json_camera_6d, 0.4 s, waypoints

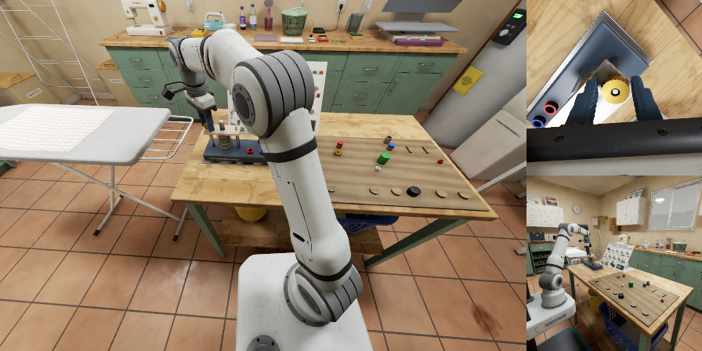R -204 -185 645, 0 63 78, -69 -56 45, 37. Base. Camera 527, 0 -63 -77
{"arm": {"position": [-0.204, -0.185, 0.645], "rotation": [-0.721, 0.543, -0.431, -0.693, -0.561, 0.453], "gripper": 0.037}, "base": [0.000, 0.000, 0.000]}

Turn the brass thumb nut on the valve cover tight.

{"arm": {"position": [-0.204, -0.185, 0.644], "rotation": [0.103, 0.776, -0.622, -0.995, 0.081, -0.063], "gripper": 0.037}, "base": [0.000, 0.000, 0.000]}
